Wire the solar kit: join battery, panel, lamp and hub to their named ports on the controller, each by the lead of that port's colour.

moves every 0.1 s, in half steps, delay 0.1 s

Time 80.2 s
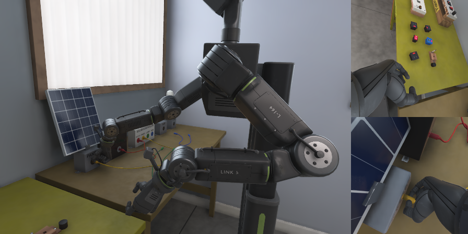C512 R406609483437569463534566566000t514530589i515548591m506538552r492536547l482535543e493541504 L472586383443543570531432566012t514478590i514443592m505464563r492466555l482467550e579544366

hold
hold
hold
R497496499
R504498500
R506498499
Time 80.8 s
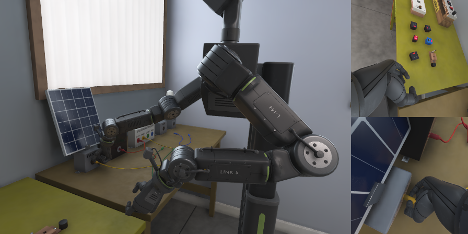C512 R406609484437569463534567566000t512531589i515549591m506538552r492536547l482535543e493541504 L472586383443543570531432566012t514478590i514443592m505464563r492466555l482467550e579544366

R504498500
hold
hold
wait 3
R498498501t502510495i502489494
R495498503t500501500i500499500
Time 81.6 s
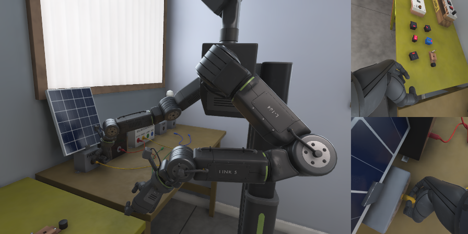C512 R407609483438569463534567567000t513530589i515548591m506538552r492536547l482535543e494543505 L471586383443543570531432566012t514478590i514443592m505464563r492466555l482467550e579544366

Rt500499500i499500500
Rt500498500i499501500
Rt500498500i499501500
Rt501497500i500501499
Rt500493500i499506499m500499504r500500502l500500501
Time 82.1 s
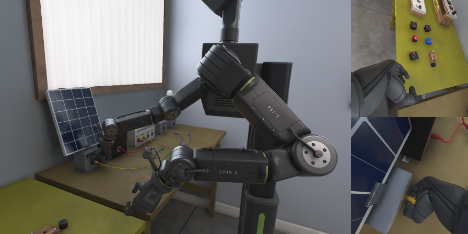C512 R406609484437569463534567567004t513528589i515551592m506538552r492536547l482535543e494542505 L472586383443543570531432566012t514478590i514443592m505464563r492466555l482467550e579544366

Rt501494501i499507499m500499505r500499503l500498505
Rt501496501i500505500r500498506l500499504
Ri500501500m500500505l500499502
R508494505m500500505r500500503l501499502
R517486509498498501500r500500503l501499502e512510535
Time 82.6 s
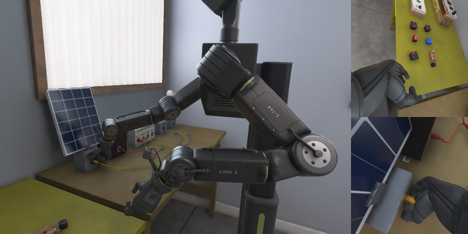C512 R406609484438569463534567567013t514522590i514557591m506537558r492534553l482533547e494542504 L471586383443543570531432566012t514478590i514443592m505464563r492466555l482467550e579544366

R528476511499494503500m499500503r500500502
R538466512499492503500
R550460505499490503500r500500501l500500501
R561456494500490504500l500500501
R564456483500490504500
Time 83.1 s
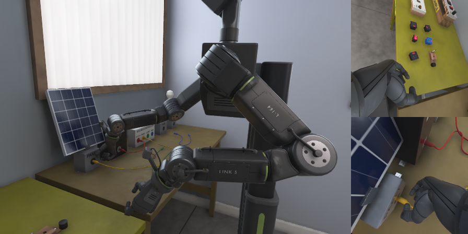C512 R412603485438568460530567568012t514522590i514557591m505537562r492534555l482532549e499545515 L471586383443543570531432566012t514478590i514443592m505464563r492466555l482467550e579544366

R557462482502490503500
R540472485501492502500
hold
R510494497
hold
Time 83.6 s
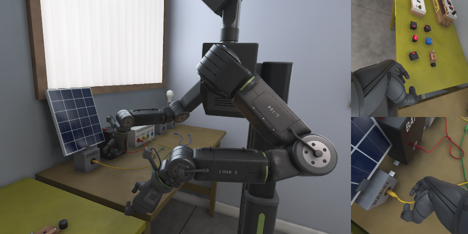C512 R421597482439567457525567570012t514522590i514557591m505537562r492534555l482532550e506549523 L472586383443543570531432566012t514478590i514443592m505464563r492466555l482467550e579544366

R503498501
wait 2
R507502496498498501500
R519506482494492501500
R540514462489482502500e536530497
R564518443484472505500e563550493
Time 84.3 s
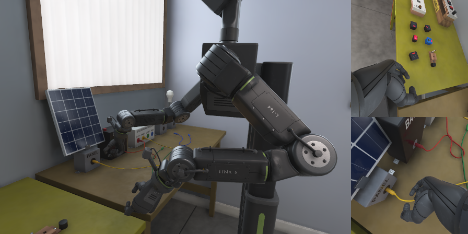C512 R423598480440566455523568569012t514522590i514557591m505537562r492534555l482532550e506550523 L471586383443543570531432566012t514478590i514443592m505464563r492466555l482467550e579544366

R586516433480466510500e591566485
R604508431477464516500e618574483
R612496442477464520500e643574478
R617484463480468526500e661566474
R619472489486472532500e674552471
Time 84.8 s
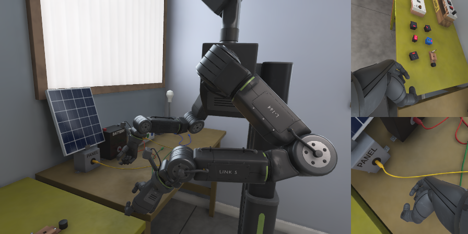C512 R442599467449553433500579562012t514522590i514557591m505537562r492534555l482532550e525562520 L472586383443543570531432566012t514478590i514443592m505464563r492466555l482467550e579544366

R619462516494480534500e681534472
R613456537503486533500e677516474
R604456550511490531500e664500475
R591458555516494528500e643488478
R575464551518496522500e617482482
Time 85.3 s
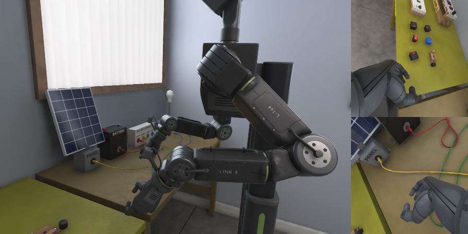C512 R465591471448541425475576560012t514522590i514557591m505537562r492534555l482532550e561569515 L472586383443543570531432566012t514478590i514443592m505464563r492466555l482467550e579544366

R557470541515498514500e587482486
R534482526510498508500e552486490
R517492513505500504500e526494494
hold
hold
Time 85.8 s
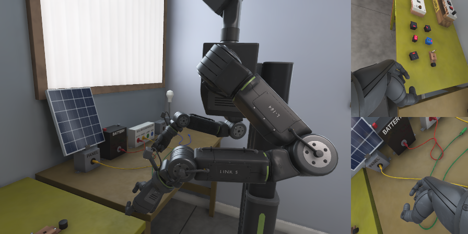C512 R474586478446543428467568565012t514522590i514557591m505537562r492534555l482532550e578566512 L472586383443543570531432566012t514478590i514443592m505464563r492466555l482467550e579544366

hold
hold
hold
R498500501
hold
hold
R498500501
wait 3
L496502493496504500500
L494504485490510503500
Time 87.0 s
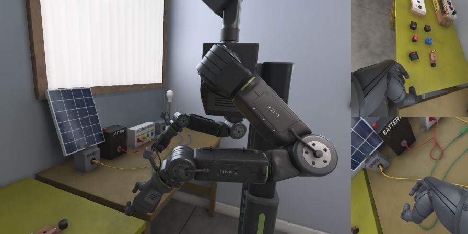C512 R474586478445543428467568565012t514522590i514557591m505537562r492534555l482532550e578566512 L472586383443543570531432566012t514478590i514443592m505464563r492466555l482467550e579544366

L490506471482520506500
L487510463476526507500
L485512455472530507500
L482512455470530508500
L482512455470532508500
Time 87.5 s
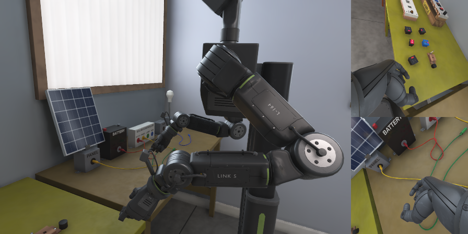C512 R474586478445543428467568565012t514522590i514557591m505537562r492534555l482532550e578566512 L470588377451549572542441569012t514478590i514443592m505464563r492466555l482467550e576541358

L483512456470532508500
L485512455470532508500
L483512456468532509500
L483512456468532509500
L484512458468532509500e469476463
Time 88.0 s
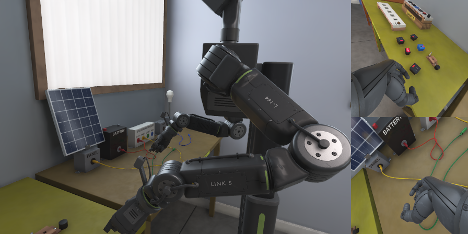C512 R474586478445543428467568565012t514522590i514557591m505537562r492534555l482532550e578566512 L467591368464562570561460568012t514478590i514443592m505464563r492466555l482467550e569534344

L484510458470532508500e475484473
L484510458470532508500e476490479
L484510458470532508500e475488478
L484512458468532509500e472486477
L486512457468532509500e473486479
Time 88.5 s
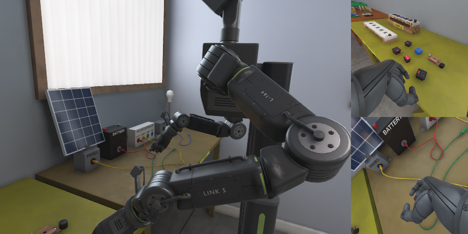C512 R474586478445543428467568565012t514522590i514557591m505537562r492534555l482532550e578566512 L464594358475575562579478558012t514478590i514443592m505464563r492466555l482467550e563530338

L486512457468532509500e472486480
L486512457470530508500e472486480
L485512460472528507500e473488481
L489510467476524507500e477490486
L492508475480518505500e482492490
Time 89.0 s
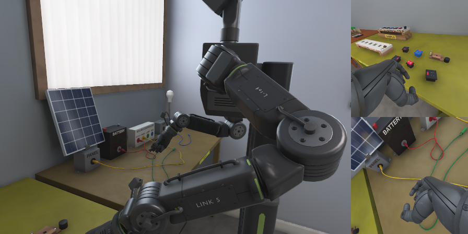C512 R474586478445543428467568565012t514522590i514557591m505537562r492534555l482532550e578566512 L461597349483585549591494542012t514478590i514443592m505464563r492466555l482467550e557526333

L496504486488512503500e490496494
hold
hold
L500498500
hold
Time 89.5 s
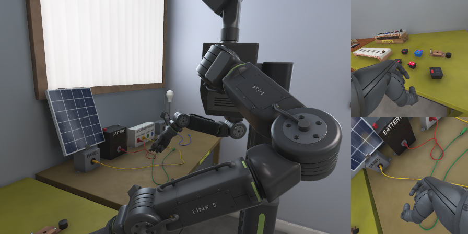C512 R474586478445543428467568565012t514522590i514557591m505537562r492534555l482532550e578566512 L460599345485589543594500533012t514478590i514443592m505464563r492466555l482467550e554525331

hold
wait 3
L500498504
hold
L500498504
hold
